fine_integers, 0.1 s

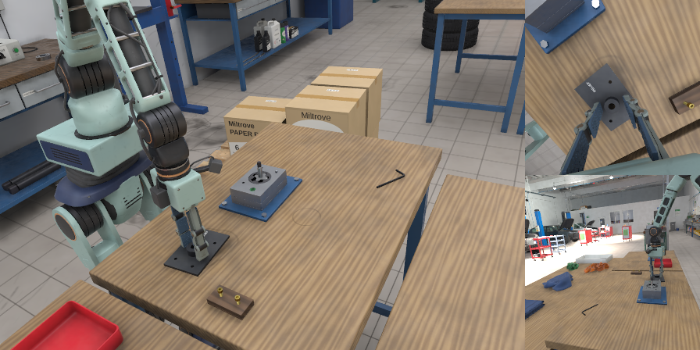R 406 -135 911, -1 1 -100, 95 -30 -1, 48. Base. Camera 928 -589 1477, -49 69 -53, 85 52 -11
40567,-13529,91082,-25275,-18494,20,4804,0,0,0

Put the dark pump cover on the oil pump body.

40552,-13521,91102,-25289,-18479,19,1806,-6,20,0
